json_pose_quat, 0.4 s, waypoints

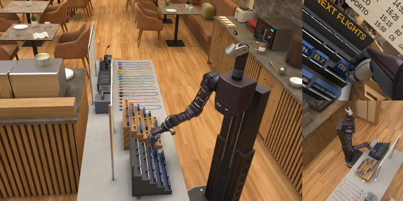R 453 -236 169, 25 -4 -97, 85 -47 24, 8, tips 13 29 105, 20 50 105, 5 49 105, -8 35 47, -18 35 43. Base. Camera 1283 876 1379, -49 -68 -54, -83 56 4
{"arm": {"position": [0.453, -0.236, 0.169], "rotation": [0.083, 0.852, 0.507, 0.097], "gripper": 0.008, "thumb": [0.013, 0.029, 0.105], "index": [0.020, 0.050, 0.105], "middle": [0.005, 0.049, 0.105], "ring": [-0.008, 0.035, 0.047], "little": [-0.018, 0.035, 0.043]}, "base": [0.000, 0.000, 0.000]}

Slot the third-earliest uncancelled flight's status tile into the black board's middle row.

{"arm": {"position": [0.472, -0.226, 0.154], "rotation": [0.083, 0.852, 0.508, 0.098], "gripper": 0.000, "thumb": [0.014, 0.038, 0.101], "index": [0.019, 0.046, 0.104], "middle": [0.005, 0.044, 0.103], "little": [-0.018, 0.034, 0.043]}}
